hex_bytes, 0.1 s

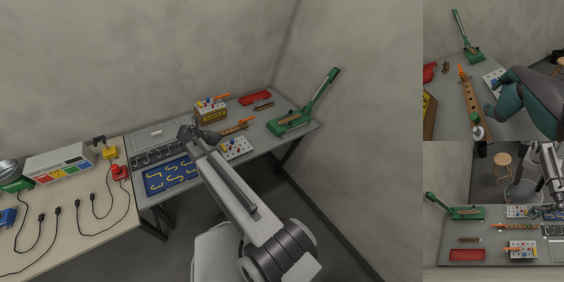R 32 681 602, 25 69 68, 94 -1 -34, 18, tips 15 22 121, 15 73 123, 6 36 87, -9 32 78, -18 32 70. Base. Camera 784, 0 78 63, 100 0 0

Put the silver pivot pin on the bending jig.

8177598348A9867782CF5800800800800800800800800800800800800800800800800800800
